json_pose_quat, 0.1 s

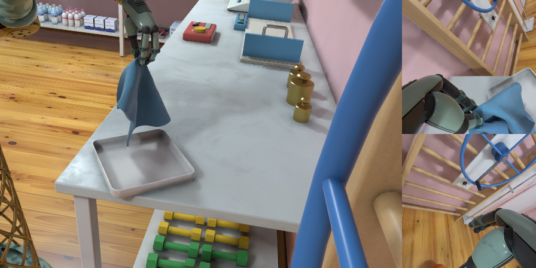R 351 -28 253, 0 0 -100, 100 0 0, 81, tips 13 -10 103, 18 89 104, 3 90 105. L 267 367 203, 1 1 -100, -98 -18 -1, 0, tips 15 -31 104, 18 -44 106, 3 -42 105. Camera 885 28 462, -66 54 -52, 59 80 9
{"right": {"position": [0.351, -0.028, 0.253], "rotation": [0.000, 0.708, 0.707, -0.002], "gripper": 0.081, "thumb": [0.013, -0.010, 0.103], "index": [0.018, 0.089, 0.104], "middle": [0.003, 0.090, 0.105]}, "left": {"position": [0.267, 0.367, 0.203], "rotation": [0.005, -0.769, 0.639, 0.000], "gripper": 0.000, "thumb": [0.015, -0.031, 0.104], "index": [0.018, -0.044, 0.106], "middle": [0.003, -0.042, 0.105]}}

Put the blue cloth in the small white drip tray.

{"right": {"rotation": [0.000, 0.708, 0.707, -0.001]}, "left": {"position": [0.308, 0.345, 0.205], "rotation": [0.005, -0.744, 0.669, -0.004], "thumb": [0.016, -0.058, 0.090], "index": [0.016, -0.022, 0.095], "middle": [0.004, -0.033, 0.100]}}
